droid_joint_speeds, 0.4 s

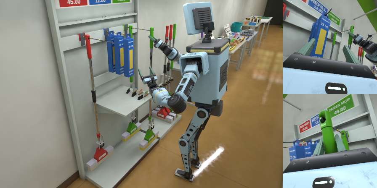R joints 66 17 -57 111 -48 -51 -100, 534 -15 569, 77 24 60, 30 -95 -1, 34. L joints -8 63 -13 126 -118 -44 -11, 392 297 376, 70 -39 60, -50 -87 1, 92. Torso joints 517. Base. Camera -428 1615 961, 48 -74 -46, -84 -54 0

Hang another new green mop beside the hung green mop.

[0.08, -0.10, 0.08, -0.52, -0.19, 0.33, 0.33, 1.00, 0.00, 0.00, 0.00, 0.00, 0.00, 0.00, 0.00, 0.17, 0.000, 0.000, 0.000, 0.000]
